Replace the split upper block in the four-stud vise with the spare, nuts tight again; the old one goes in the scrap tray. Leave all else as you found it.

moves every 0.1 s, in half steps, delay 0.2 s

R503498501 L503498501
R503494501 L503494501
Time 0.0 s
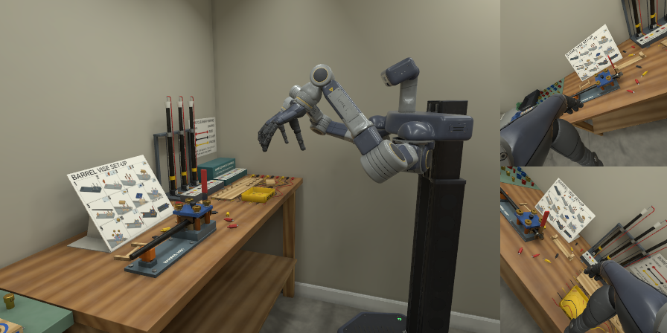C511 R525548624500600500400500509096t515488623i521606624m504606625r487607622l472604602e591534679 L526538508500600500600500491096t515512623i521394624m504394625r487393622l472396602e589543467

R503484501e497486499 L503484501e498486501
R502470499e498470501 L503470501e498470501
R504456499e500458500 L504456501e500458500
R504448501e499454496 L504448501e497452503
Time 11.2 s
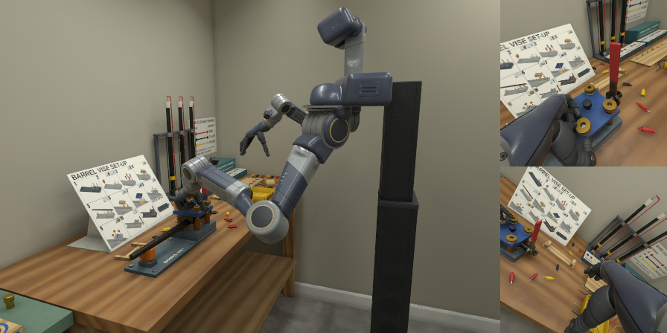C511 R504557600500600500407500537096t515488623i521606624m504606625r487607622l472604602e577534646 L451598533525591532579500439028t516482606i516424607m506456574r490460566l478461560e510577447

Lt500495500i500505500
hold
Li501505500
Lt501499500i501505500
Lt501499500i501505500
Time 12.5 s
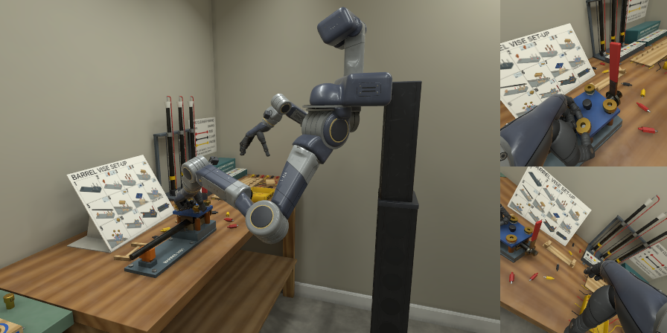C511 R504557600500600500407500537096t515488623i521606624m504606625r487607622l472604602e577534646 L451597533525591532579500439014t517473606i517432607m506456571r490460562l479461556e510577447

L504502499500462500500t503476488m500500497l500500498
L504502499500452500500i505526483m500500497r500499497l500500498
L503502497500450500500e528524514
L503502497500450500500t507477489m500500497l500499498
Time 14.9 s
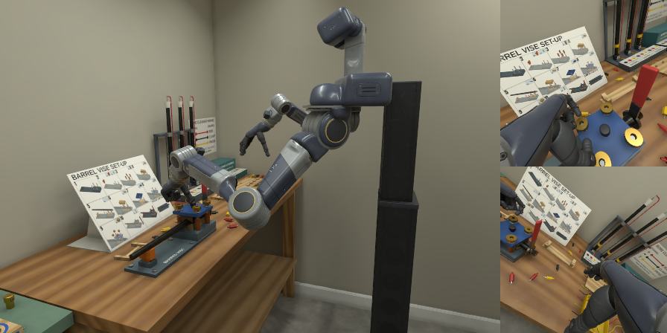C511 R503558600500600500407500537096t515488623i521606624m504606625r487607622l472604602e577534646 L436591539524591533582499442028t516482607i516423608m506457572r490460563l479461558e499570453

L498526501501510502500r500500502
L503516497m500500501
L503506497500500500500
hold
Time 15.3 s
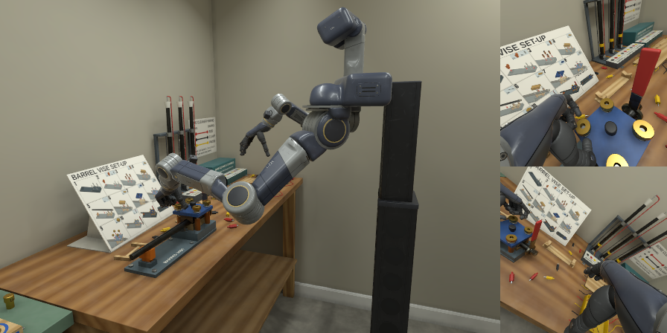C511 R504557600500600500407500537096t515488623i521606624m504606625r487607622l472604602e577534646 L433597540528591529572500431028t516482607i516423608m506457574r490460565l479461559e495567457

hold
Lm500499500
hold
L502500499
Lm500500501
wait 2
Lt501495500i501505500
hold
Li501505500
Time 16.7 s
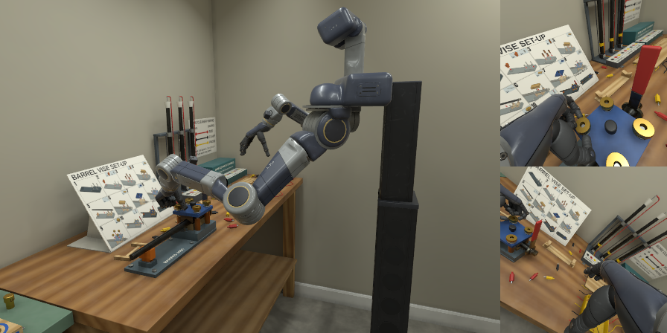C511 R504557600500600500407500537096t515488623i521606624m504606625r487607622l472604602e577534646 L433598540528591529572500431019t517477607i517430608m506456574r490460566l479461559e496568457

Lt501491497i502510496m500500498r500499498l500500499
Lt502481493i504518490m500500497r500500497l500500497
Lt502477490i504523486m500500497r500500497l501500497
Lt502477490m500500497r500500497
Lt501475489i503525485m500500497r500500497l501499498
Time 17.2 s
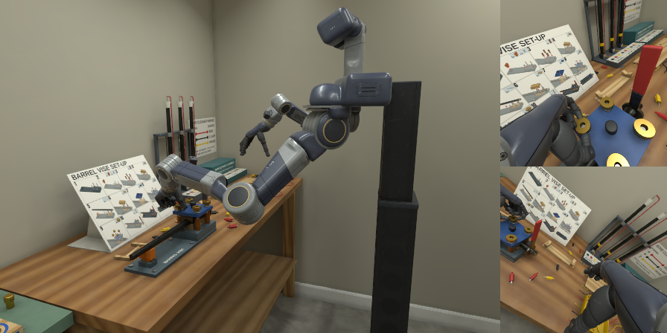C511 R504558600500600500407500537096t515488623i521606624m504606625r487607622l472604602e577534646 L433598540528591529572500431015t517474606i518433607m506456572r490460564l478461558e496568457

L504500501500490500500i503526484m500500497r500500497l501499498
L504500501500472500500t502476488m500500497r500500497l500500498e515512487
L504502499501458502500m500500497r500499497l500500498
L504502499501452502500
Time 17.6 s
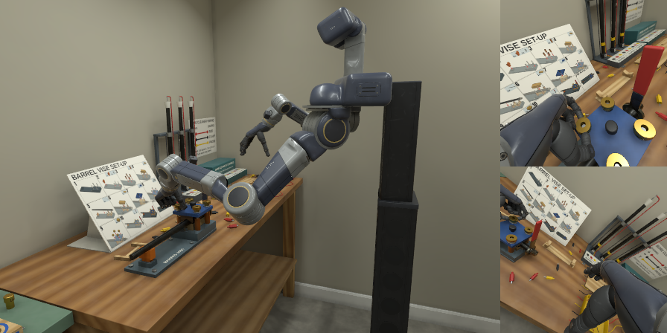C511 R504557600500600500407500537096t515488623i521606624m504606625r487607622l472604602e577534646 L433598539527591530575499433014t517473606i518433608m506456568r490460560l479460555e496568457

L504502499500450500500i504526482m500500497l500499498
L502502499500450500500t508477490r499499498
L501502497501450502500
L501502497501450502500m500499499r500499499l500499499
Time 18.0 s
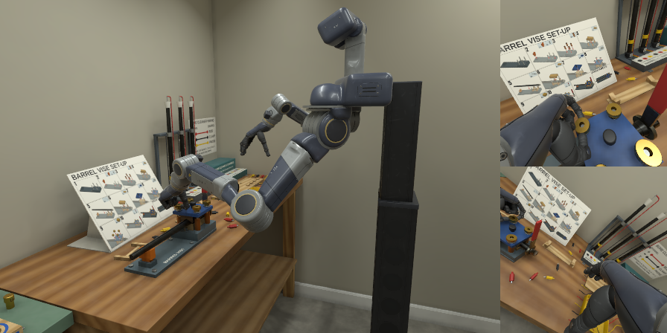C511 R504557600500600500407500537096t515488623i521606624m504606625r487607622l472604602e577534646 L433598540516592537592499461013t512472604i519433609m506456565r490459558l479460553e501573455

L501500497503460501500e509512514
L501500497503478501500t508477490r500498499
hold
hold
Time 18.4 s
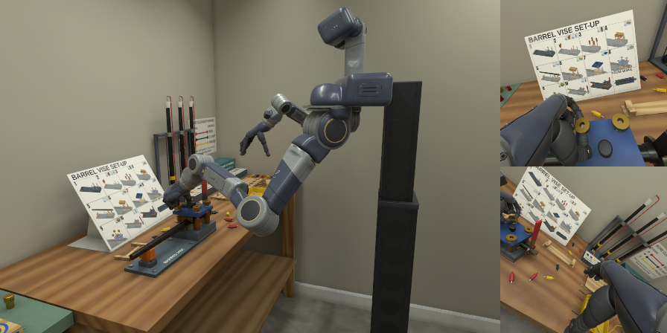C511 R504557600500600500407500537096t515488623i521606624m504606625r487607622l472604602e577534646 L433598540503591541600500494014t514472605i518433609m506455563r490458556l478458551e504577458

hold
hold
hold
Lt502483493i503518491
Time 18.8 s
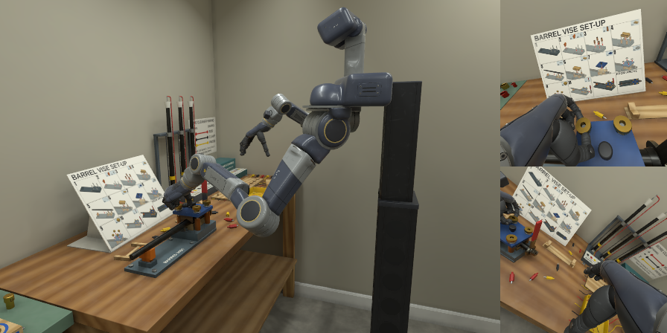C511 R504557600500600500407500537096t515488623i521606624m504606625r487607622l472604602e577534646 L433598540501591541600500497014t517473607i517433608m506455563r490457556l478458551e505577458

L503496501t501496499i501505499
Lt500501500i500499500
L503492501500502500500t500503500i500498500
L506472505498510501500t500504501i500496500
L506456513498520501500t499506501i499494499m500500501r500501501l500500501
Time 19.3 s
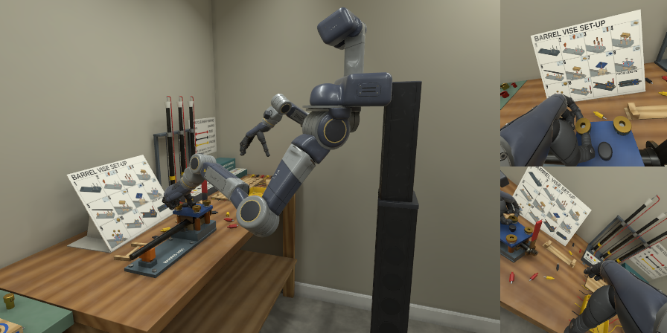C511 R504557600500600500407500537096t515488623i521606624m504606625r487607622l472604602e577534646 L433598540501591541600500497016t517474607i517432609m506455563r490457556l478458551e505577458

L512464532500540500500t499506500i499492499m500501505r500502504l500502504
L517484549500558500500i499494499m500502507l500501503
L520496559500566500500i500498499m500501507r500502506l501502505
L523504560502564499500m500500506r500500504l500500503
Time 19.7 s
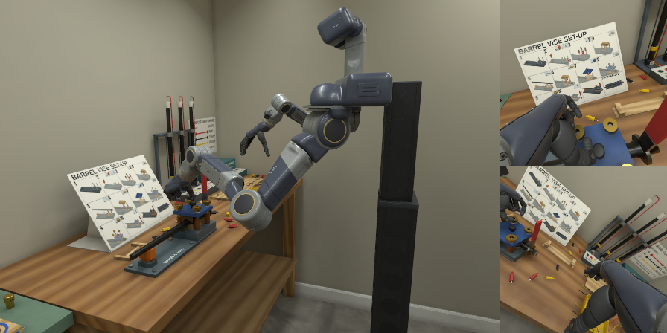C511 R504557600500600500407500537096t515488623i521606624m504606625r487607622l472604602e577534646 L435591545510592539597500474026t517481607i516425608m506456566r490458558l478460553e500573458

L518518543502546499500r500500502l500500503
L510530524500526500500r500500502l500500502e490492516
L505530509500514500500m500500501r500500502
L504524501
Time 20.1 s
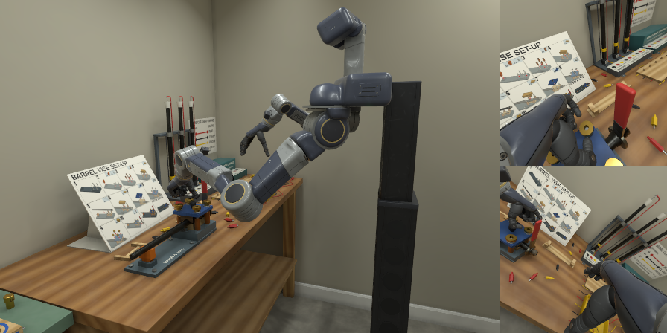C511 R504558600500600500407500537096t515488623i521606624m504606625r487607622l472604602e577534646 L440594556525591532579500438027t516482607i516424607m506457573r490459563l478460557e494568463

L501512497503502501500r500500502l501500501
L501504497
L501502496500500500500
Lt498500499
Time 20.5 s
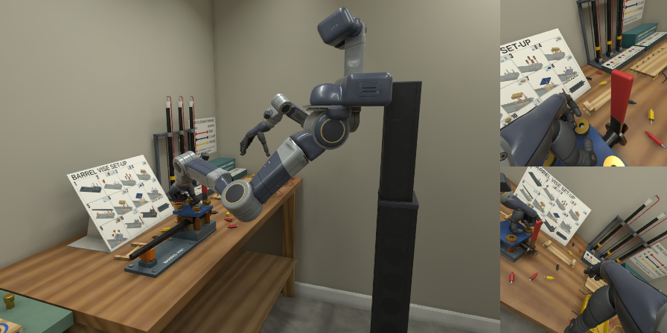C511 R504557600500600500407500537096t515488623i521606624m504606625r487607622l472604602e577534646 L440598557526591531576500435027t517482607i516424607m506457574r490459565l478460559e494568464

Lt499495499i501504500
hold
Li500505500
Lt499497500i500505500
L499502498i500505500
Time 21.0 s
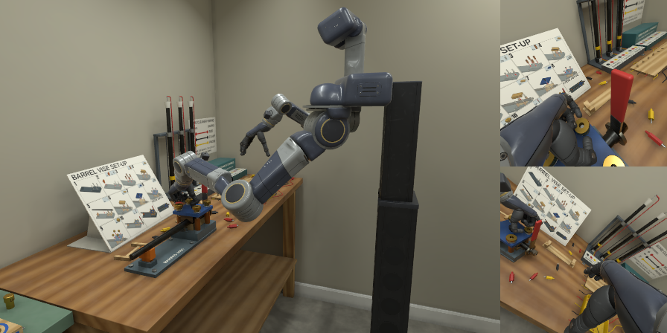C511 R504557600500600500407500537096t515488623i521606624m504606625r487607622l472604602e577534646 L440598557526591530576500435023t518480606i517427607m506457574r490459566l479460559e494568464

Lt499498500i501505500
Lt498500500i500502500
Lt499492497i502509496m500499499r500500498l500500499
Lt500482494i503517491m500500497r500500497l500500497
Lt501476491i505522487m500500497
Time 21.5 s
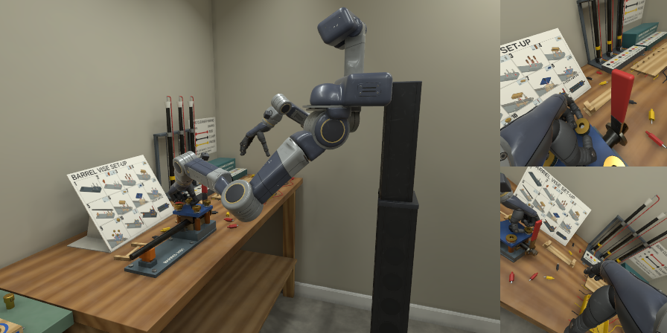C511 R504558600500600500407500537096t515488623i521606624m504606625r487607622l472604602e577534646 L440598557526591531576500435019t518478606i517432608m506457573r490459566l479460559e494568464

Lm500500497r500500497l501500498
Lt501476490i505525486m500500497r500500497l501499498
L501500496500496500500t502476489m500500497l501499498
L503502497500480500500i506526485m500500497r500500497l500500498
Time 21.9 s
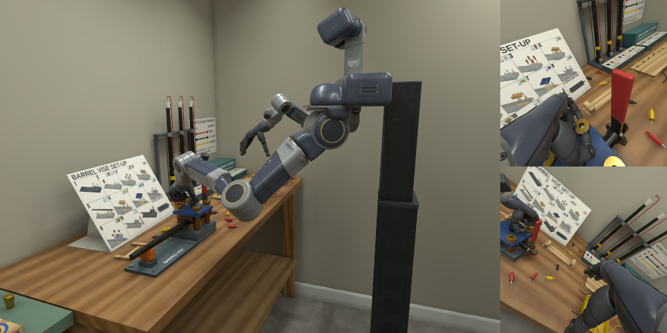C511 R504557600500600500407500537096t515488623i521606624m504606625r487607622l472604602e577534646 L440598557526591531576500435014t518474606i517433607m506457570r490459562l479460556e494568464

L503502497500462500500i505525484m500500497l500500498
L503504497500452500500i505526483m500500497r500499497l500500498
L503504495500450500500
L502504493500450500500i505526482m500499498l500499498
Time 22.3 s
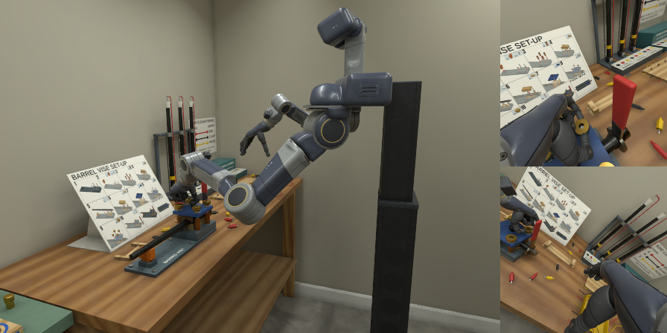C511 R504557600500600500407500537096t515488623i521606624m504606625r487607622l472604602e577534646 L440597557520591535586500450014t514473606i518433609m506457566r490459559l479460553e496570463

L502504493500448500500r499499499e513516515
L500504494500448500500
L502504493500452500500
L503504495500468500500t507477489m500499499r500499499
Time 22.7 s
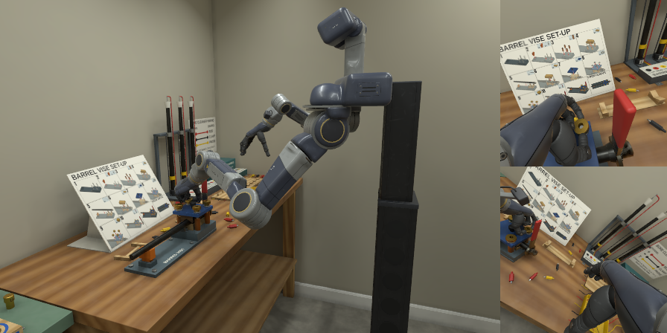C511 R504558601500600500407500537096t515488623i521606624m504606625r487607622l472604602e577534646 L440597557506591540599500483014t513473605i518433609m506456563r490458557l478459551e500574465

hold
L503502497
hold
hold
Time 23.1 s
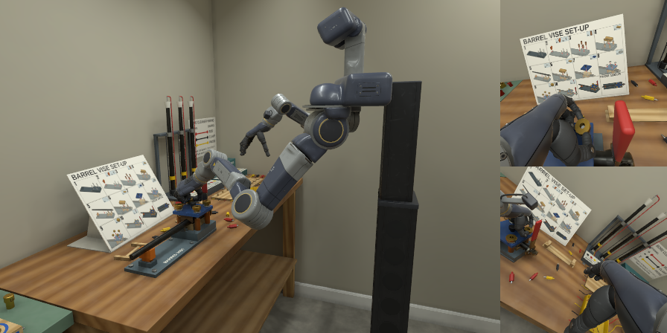C511 R504558600500600500407500537096t515488623i521606624m504606625r487607622l472604602e577534646 L439598557499591541600501501015t519474607i517434608m506455562r490457556l478459551e501576469

Lt501484494i503516492
L504500499t500497499i500503499
L504498499t500501500i500499500
L506494498t500503500i500498500
L510472497498512501500t500504500i500497500
L517454493494526502500t499507500i500494499m500501502r500501501l500501501
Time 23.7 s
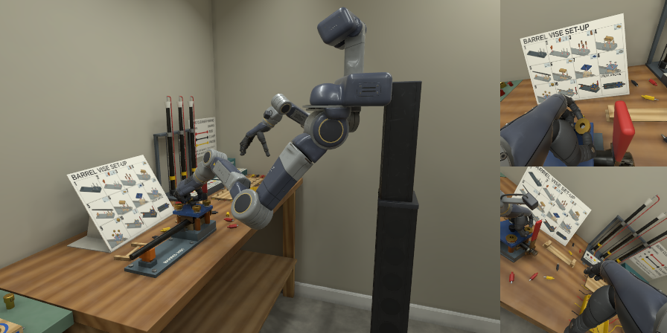C511 R504558600500600500407500537096t515488623i521606624m504606625r487607622l472604602e577534646 L439597557499591540600500502016t520474607i517432609m506455562r490457556l478459551e501576469

L533462485489544504500t497506500i499492499m500502506r500503503l501502503e486480469
L550484478483562505500i499494499m500502507r500502506l500502505e494484456
L559496475481568506500i499498500m500501507r500500505e500488454
L560502477483566505500m500500506r500500503l500500502e503490461
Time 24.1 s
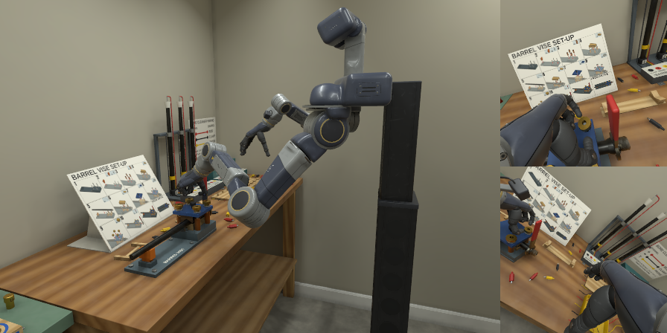C511 R504557600500600500407500537096t515488623i521606624m504606625r487607622l472604602e577534646 L445591554507594533597502476027t518482607i516424608m506456566r490459558l479460553e499573465

L547516483487552504500r500500502l501500502e506496473
L530530489492536502500r500500502e509502482
L515534493496520501500r500500502
L505526496498508501500m500500501r500500502l500500502
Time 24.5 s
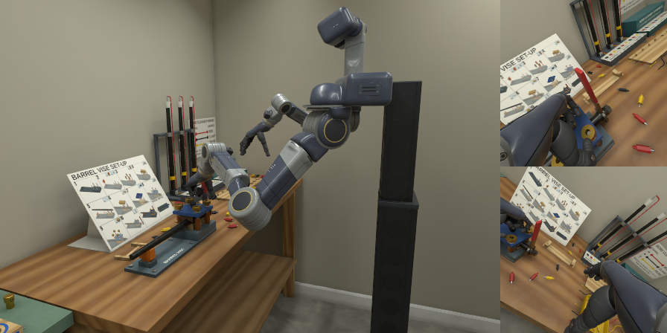C511 R504557600500600500407500537096t515488623i521606624m504606625r487607622l472604602e577534646 L456593550513597518578501437027t517482607i516424608m506457573r490460563l479461557e499571457

L502514499498504501500r500500502
Ll500500502
hold
hold
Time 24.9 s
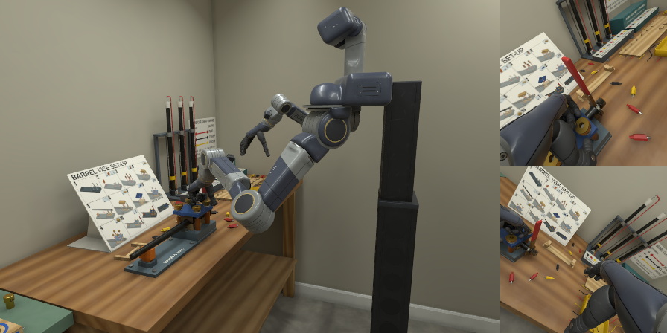C511 R504557600500600500407500537096t515488623i521606624m504606625r487607622l472604602e577534646 L457598549514598515573500432027t517482607i516424608m506457574r490460565l479461559e501573456

Lt500495500i501505500
hold
Li501505500
Li500505500
Lt500499500i500505500
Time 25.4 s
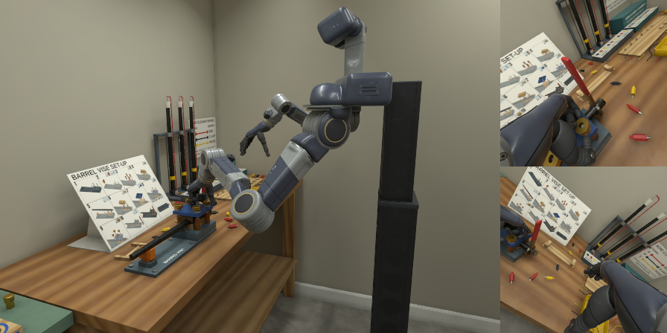C511 R504557600500600500407500537096t515488623i521606624m504606625r487607622l472604602e577534646 L457598549514598515573500432021t517478607i517428608m506457574r490459566l479461560e501573456

Lt500501500i500505500
Lt500499499i500503499
Lt501491497i502510495m500500498r500500498l500500498
Lt502481493i504518490m500500497r500500497l501500497
Lt503476490i505523486m500500497
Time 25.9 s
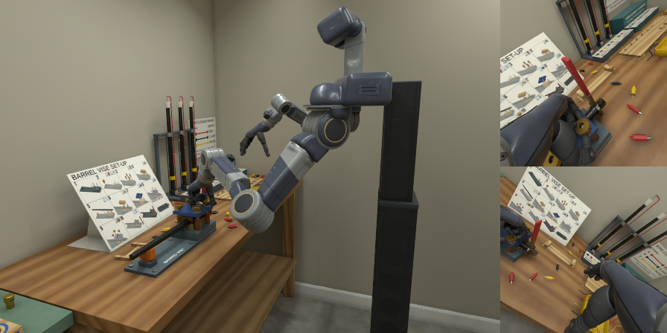C511 R504558600500600500407500537096t515488623i521606624m504606625r487607622l472604602e577534646 L457598549514598515573500432017t517477606i517433608m506457574r490459566l479461560e501573456

L503498497502488499500m500500497r500500497l501499497
L504498499502470499500t502475489i504525485m500500497r500500497
L504498499501456502500t503475488m500500497l500500498
L501498497501452502500m500500497r500500497l500500498
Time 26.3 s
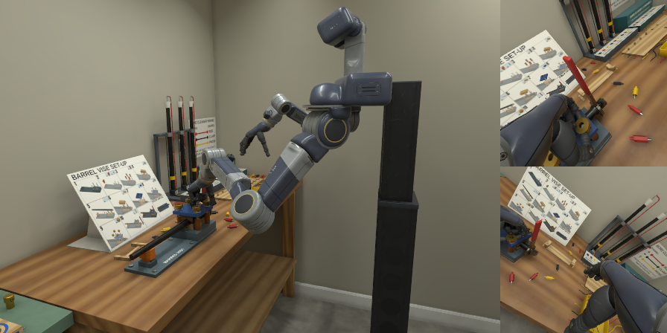C511 R504557600500600500407500537096t515488623i521606624m504606625r487607622l472604602e577534646 L457598549514598516578499437013t516473606i518434608m506457570r490459562l479460556e501573456

L501498497503452501500t507476488m500500497l500500498
L501498496503450501500e501510525
L501498496501450502500i504525483m500500497r500499498l500499498
L501500496501450502500
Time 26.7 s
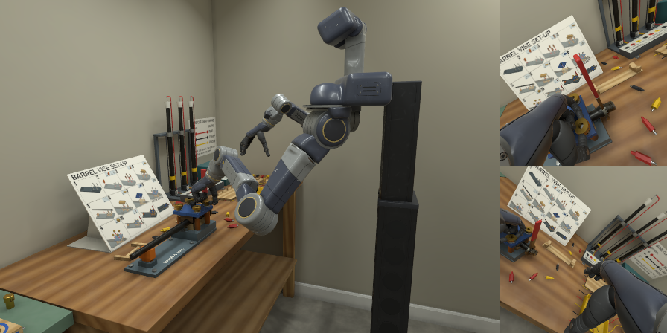C511 R504558601500600500407500537096t515488623i521606624m504606625r487607622l472604602e577534646 L457598549507598519595499467012t511472605i519434609m506457566r490460559l479460553e503577461

L503500495501460502500
L503500497501480502500t509476488m500499499r499499499l500499499
hold
hold
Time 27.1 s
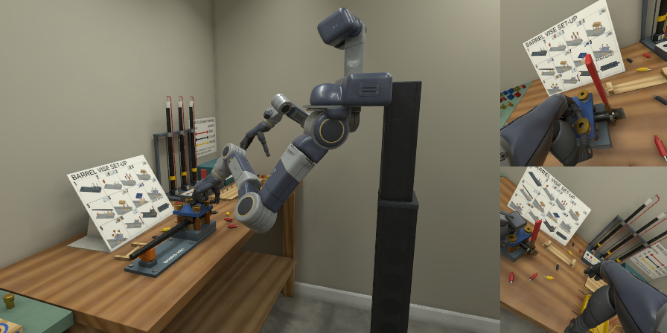C511 R504558601500600500407500537096t515488623i521606624m504606625r487607622l472604602e577534646 L457598549501598520600500498013t514473606i518434608m506457564r490459557l478459552e503578467

L502498499t505475487m500499499r500499499
Lt501486494i502514494
Lt498500500i500500501m500501500r500501500
L504494499t498501500i500498501m500501501r500501501
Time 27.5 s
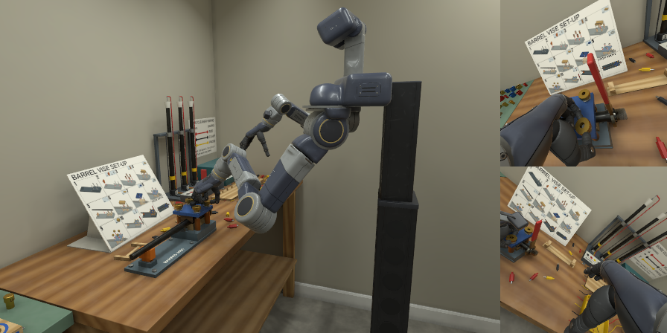C511 R504558600500600500407500537096t515488623i521606624m504606625r487607622l472604602e577534646 L457598549501598520600499499014t519473607i517435607m506455563r490458556l478458551e503578467

L504494499t498503500i500498500
L504482499t499504500i500498499
L506462498t499507500i500493499m500500503r500500502l500501501
L515454500499512509500t499506499i499491498m500500506r500500504l501503503e482482495
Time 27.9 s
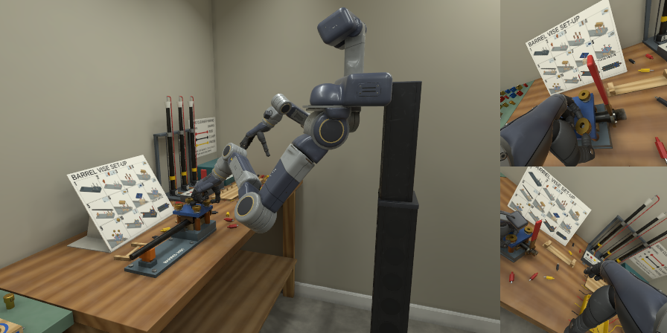C511 R504557600500600500407500537096t515488623i521606624m504606625r487607622l472604602e577534646 L457597549500598520600500499017t517475607i517431609m506456564r490459557l478458551e503578467

L527460500493534523500t500504499i499494499m500501507r500501503l501502505
L534472500488544529500m500500506r500503504l500501503
L532480501489540526500i500501500m500500504r500502504l500500502
L523488499493528519500m500500503l500500502
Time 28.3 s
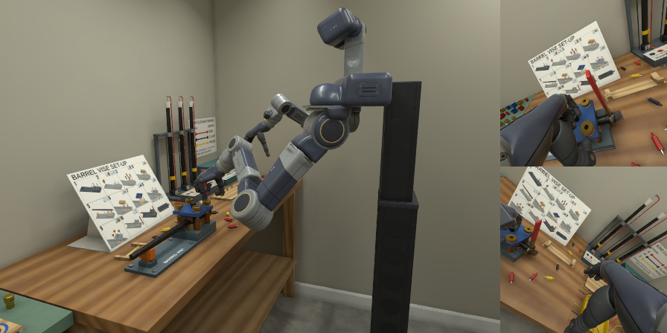C511 R504558600500600500407500537096t515488623i521606624m504606625r487607622l472604602e577534646 L460589549494598519599508487027t516482606i516423607m506456569r490459560l479461554e501575466

hold
Lr500499501l501500502
L501500497500500500500r500499501
L501498497r500499501l500500502
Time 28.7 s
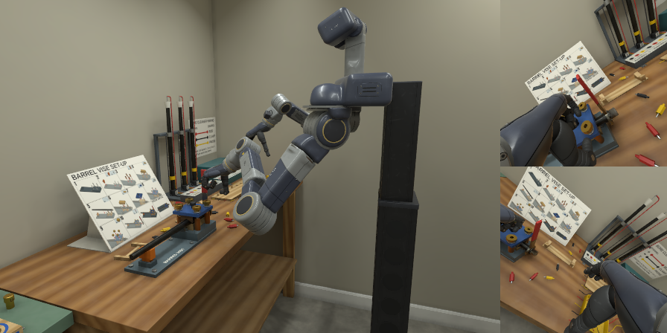C511 R504557600500600500407500537096t515488623i521606624m504606625r487607622l472604602e577534646 L464586549484597516592521466027t516482606i516424607m506457574r490461564l478461557e502576461

Lt504498502i500497502m500500501l500500501
Lt526485504i500481507m499501515r500501504l500500502
Lt546465497i501461506m498472545r499492534l500501513
Lt547447483i508445492m497419544r494451554l493479540
Lt524439469i508455484m499399514r493405533l483437538
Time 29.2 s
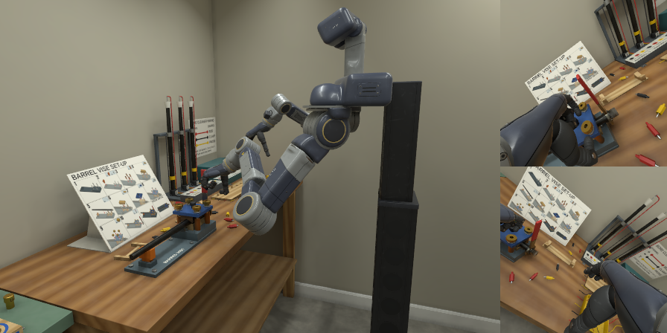C511 R504557600500600500407500537096t515488623i521606624m504606625r487607622l472604602e577534646 L464586549484597515592521466026t525479609i516418611m506458578r490460566l478461559e502576461

Lt495446469i508479489m500424486r494406496l479422513
Lt486466478i505492493r497444477l487440487
Lt490487491i501501501m501493494l497476486
Lt496506505i494521517m500519511r500504504
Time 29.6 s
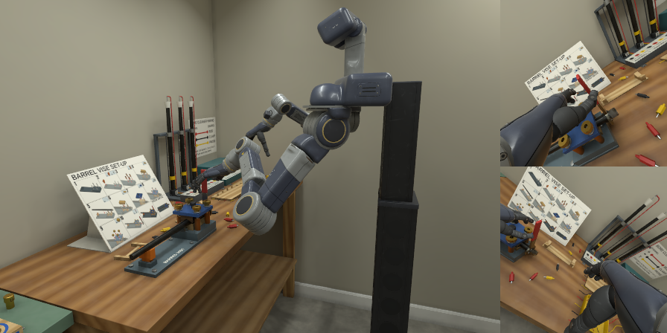C511 R504558600500600500407500537096t515488623i521606624m504606625r487607622l472604602e577534646 L464586549484597515592521466036t571411582i524361601m504360614r483375613l463405603e502576461

Lt494523514i490554528m499567515r502544521l503520512
Lt483536514i493579521m501596483r505588504l511561510
Lt470543503i498568506m502577457r507588465l516576481
Lt471534495m503535457r505554450l513555461
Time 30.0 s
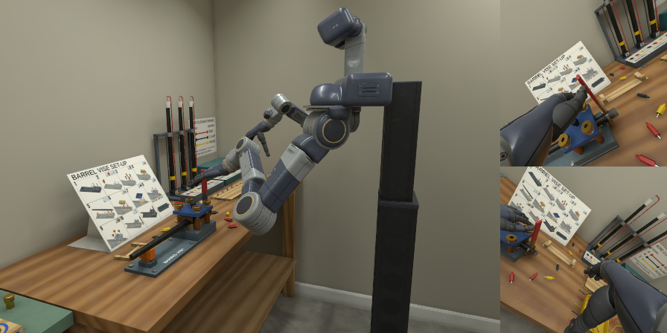C511 R504557600500600500407500537096t515488623i521606624m504606625r487607622l472604602e577534646 L464586549484597515592521466010t557406582i519382619m504380622r483371611l460385593e502576461

Lt480523493i501514497m501507480l509519463
Lt492509496i500505499m500502493
Lt496505498i500504499m500500495r500500494l501499493
L502510499i500502499
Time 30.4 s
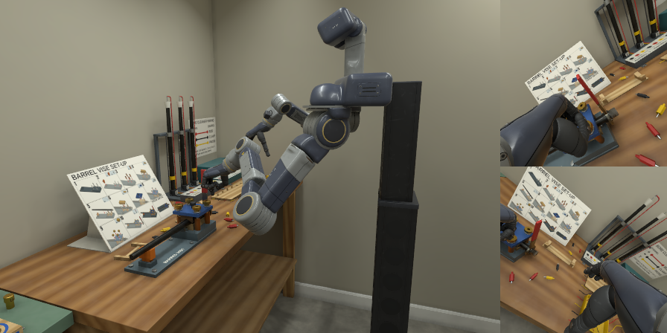C511 R504557600500600500407500537096t515488623i521606624m504606625r487607622l472604602e577534646 L464586549484597515592521466000t528448584i517448625m506456580r490459575l476461571e502576461

L501528497t498502499i500501500
L499538498
L499536498e515510489
L489524505
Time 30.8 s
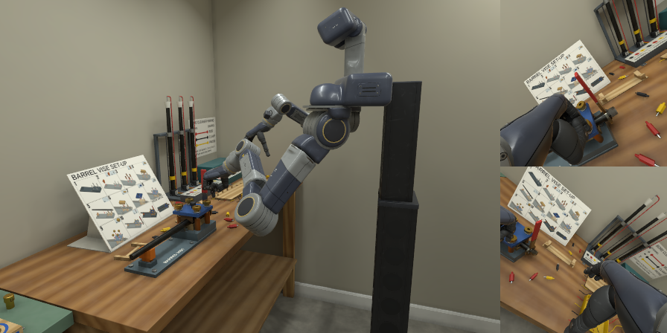C511 R504558600500600500407500537096t515488623i521606624m504606625r487607622l472604602e577534646 L464589549484597515592521466000t521456581i517452624m506457574r490460567l478461559e504577460

L470510518
L460502521
L461498508
L467498487i499493503
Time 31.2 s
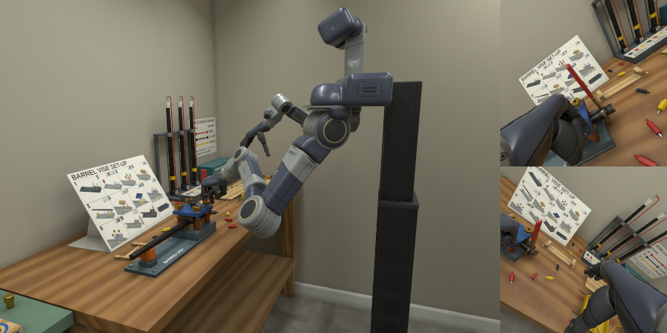C511 R504557600500600500407500537096t515488623i521606624m504606625r487607622l472604602e577534646 L461595551484598515592520465000t521456580i518456623m506457574r490460566l478461559e505578460

L478498469i499493503
L490498455i499494502e511500469
L506498452500500500500
L521498460i500504499
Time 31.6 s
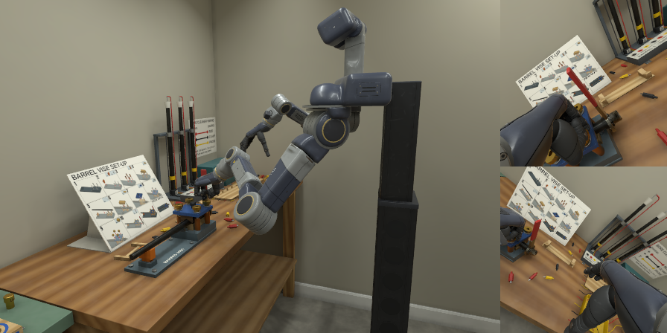C511 R504558601500600500407500537096t515488623i521606624m504606625r487607622l472604602e577534646 L455595552484597516591521465000t521456580i517449625m506457574r490460566l478461559e503576461

L534498475i500507498
L536498495i501508498
L533500517i501508498
L521500533i501505499
